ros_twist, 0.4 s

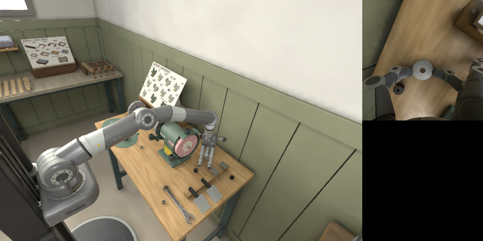R 835 -121 5, 7 -16 -98, -89 -46 1, 43, tips 0 -34 158, 30 121 160, 0 32 160, -30 122 159. Base. Camera 125 -645 882, 52 62 -58, 79 -61 5

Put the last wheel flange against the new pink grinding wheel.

twist: {linear: {x: 0.000, y: 0.000, z: 0.000}, angular: {x: 0.00, y: 0.00, z: 0.00}}
gripper: {position: 0.028}
thumb: {thumb_x: 0.000, thumb_y: 0.002, thumb_z: -0.002}
index: {index_x: 0.000, index_y: -0.024, index_z: 0.023}
middle: {middle_x: 0.000, middle_y: -0.004, middle_z: -0.003}
ring: {ring_x: 0.000, ring_y: -0.026, ring_z: 0.022}
cmd_vel: {linear: {x: 0.000, y: 0.000}, angular: {z: 0.000}}
